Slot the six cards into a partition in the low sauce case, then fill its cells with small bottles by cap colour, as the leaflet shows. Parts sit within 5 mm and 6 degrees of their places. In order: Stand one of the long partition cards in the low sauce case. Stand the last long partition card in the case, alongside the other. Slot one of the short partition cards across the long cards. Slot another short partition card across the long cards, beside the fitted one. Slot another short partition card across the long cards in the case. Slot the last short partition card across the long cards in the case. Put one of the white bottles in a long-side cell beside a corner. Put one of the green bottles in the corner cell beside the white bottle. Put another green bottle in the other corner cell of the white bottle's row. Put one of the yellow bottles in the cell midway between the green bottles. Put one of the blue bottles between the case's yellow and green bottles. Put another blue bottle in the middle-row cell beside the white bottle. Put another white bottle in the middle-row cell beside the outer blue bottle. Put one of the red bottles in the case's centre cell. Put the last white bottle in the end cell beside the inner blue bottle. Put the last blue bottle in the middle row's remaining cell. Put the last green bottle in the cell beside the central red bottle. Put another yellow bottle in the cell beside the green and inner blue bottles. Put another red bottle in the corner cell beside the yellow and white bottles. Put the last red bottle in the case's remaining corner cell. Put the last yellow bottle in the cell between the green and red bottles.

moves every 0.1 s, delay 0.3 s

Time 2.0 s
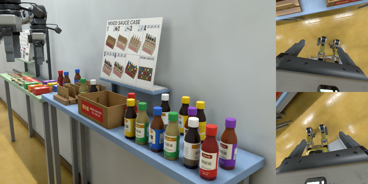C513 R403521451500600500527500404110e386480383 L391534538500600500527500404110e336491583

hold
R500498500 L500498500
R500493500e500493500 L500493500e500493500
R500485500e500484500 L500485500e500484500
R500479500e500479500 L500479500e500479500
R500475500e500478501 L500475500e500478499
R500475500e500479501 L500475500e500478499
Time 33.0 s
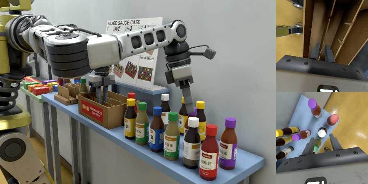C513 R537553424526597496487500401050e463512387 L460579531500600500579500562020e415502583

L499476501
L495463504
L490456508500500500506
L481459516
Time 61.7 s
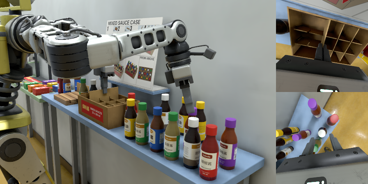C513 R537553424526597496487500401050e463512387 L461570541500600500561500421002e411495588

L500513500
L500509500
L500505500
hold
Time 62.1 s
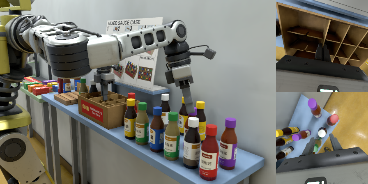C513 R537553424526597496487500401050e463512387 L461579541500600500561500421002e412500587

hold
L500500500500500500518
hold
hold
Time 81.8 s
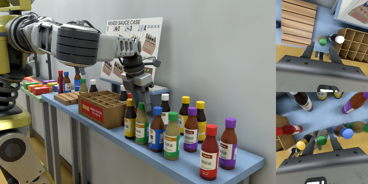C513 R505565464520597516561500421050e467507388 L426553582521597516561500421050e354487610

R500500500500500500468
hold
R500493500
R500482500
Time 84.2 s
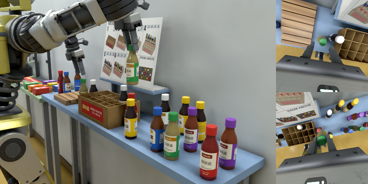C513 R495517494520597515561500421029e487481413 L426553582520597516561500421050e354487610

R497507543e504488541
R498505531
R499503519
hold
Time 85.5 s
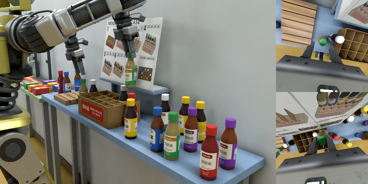C513 R493527523521597516561500421029e494474443 L426553582521597516561500421050e354487610

R499519500e502505502
R500519499e501503502
R500521500e502506502
R499524500 L500502500
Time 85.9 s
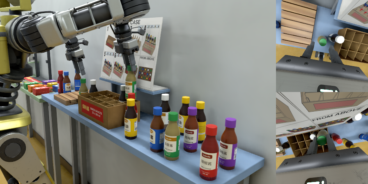C513 R493541523521597516561500421029e496479444 L426553582520597516561500421050e354487610

R499525500 L503508500
R500525500 L505516500
R500523500 L505519501
R500520500 L504519502
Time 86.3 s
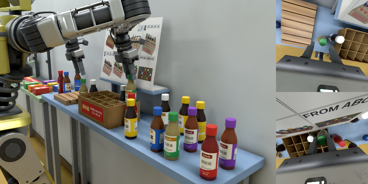C513 R493551523521597516561500421029e497482445 L426554582521597516561500421050e354487610

R500514500 L504517502
R500508500 L503514502
R500504499 L501508501
hold
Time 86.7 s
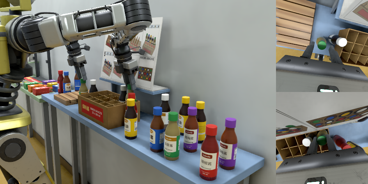C513 R493561523520597516561500421029e498487447 L428561582520597516561500421050e358490611

L500500500
hold
R500499500500500500513 L500500500500500500460
L500500500500500500460
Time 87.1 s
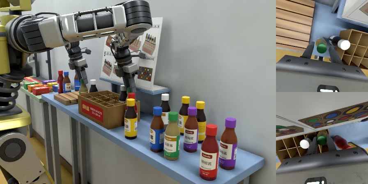C513 R493564523520597516561500421029e499489448 L429565583520597516561500421050e359492611

L500500500500500500468
hold
R500499500 L500498500
R500489500 L500488500
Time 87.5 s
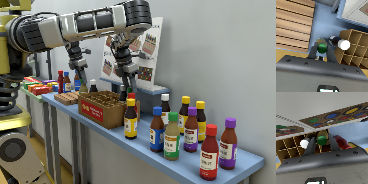C513 R493564523521597516561500421042e499489447 L429565583521597516561500421029e359492611

R500477498500501500500 L500474500e495486498
R504472490500502500500 L500459499e492481497
R509475480500503500508 L500449499e492479495
R516483467500504500500 L500446499e493479494
R522489457500505500500 L500446498e493479494
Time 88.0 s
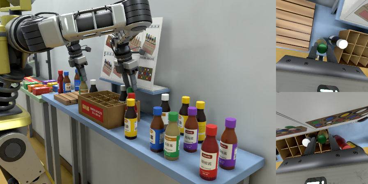C513 R493559523521597516561500420042e498486446 L429560583520597516561500421029e358489611

R528494454500506500500 L500448496e496480494
R533497457500506500500 L500452494e499480493
R539499464500506500500 L500465491
R545499470499506500500 L502479487
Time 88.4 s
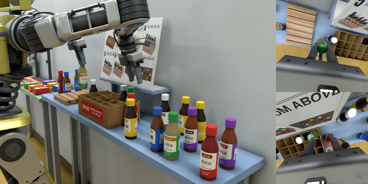C513 R500550509522597515556500417050e495485430 L429538582520597515561500421029e355480608

R549499477499506500500 L515488484
R551499482500506500500e499500498 L530492482
R552502485500505499500 L541494482
R548505487500505499500 L547494483
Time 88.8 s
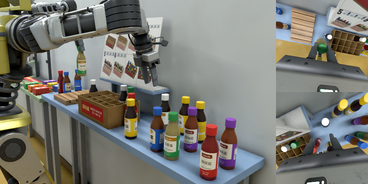C513 R516549493522597513548501412050e490490415 L429522578520597516561500421029e356473606

R535509492500504499500 L548497484e546491483
R521511495500503499500 L545501486e541494483
R509508498 L532506490
L518509495
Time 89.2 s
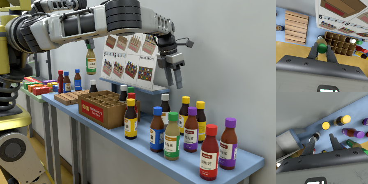C513 R538550486523597511541501409050e491491416 L445519570520597516561500421029e374468601

L507507499
hold
hold
hold
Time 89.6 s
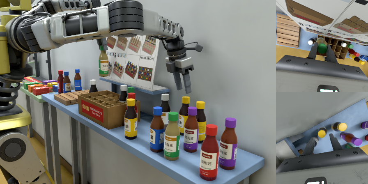C513 R544554484524596510539500408050e492491418 L460522566520597516561500421029e387467596

L500510500
L501522499
L501531499
L501534499
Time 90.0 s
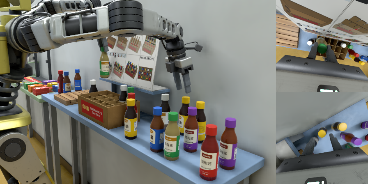C513 R544553484524596510539500408050e492491418 L460523566521597516561500421029e388468596

L500530500
L500524500
L499520500
L499519499e503505500
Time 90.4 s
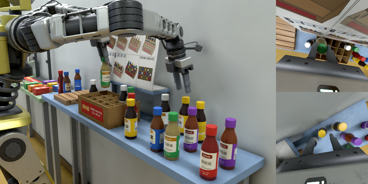C513 R544553484524596510539500408050e492491418 L461537565521597516561500421029e390473597

L500521500
R500501500 L500523500
R502508501 L500525500
R504516502 L499525499
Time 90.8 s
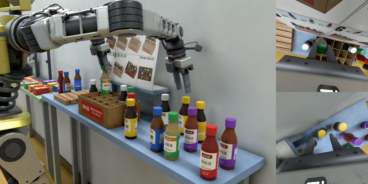C513 R544553484524596510539500408050e492492418 L460546565521597516561500421029e392477598

R505520502 L500524499
R505519502 L500520500
R504517502 L500514500
R504514501 L500508500
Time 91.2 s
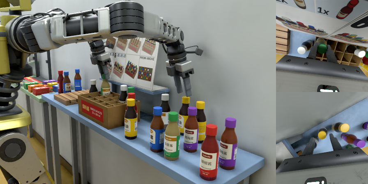C513 R545558485524596510539500408050e492492419 L460558565521597516561500421029e394482598

R502508500 L499503500
hold
R500500500 L500499500
hold
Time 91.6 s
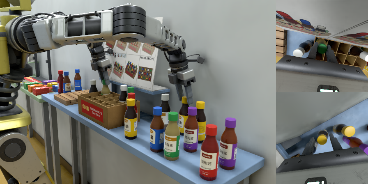C513 R547565485524596510539500408050e494495422 L461564565520597516561500421029e396486598

R500500500500500501460 L500500500500500500513
R500500500500500501460
R500500500500500500460
hold
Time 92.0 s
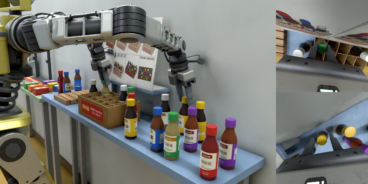C513 R547565485524596510539500408050e494495422 L461564565520597516561500421029e396486599

R500498500 L500499500
R500488500 L500489500
R500474500 L499478501
R499460501e497486497 L492474507500498500500
R497451502e496482497 L485477515500496500508
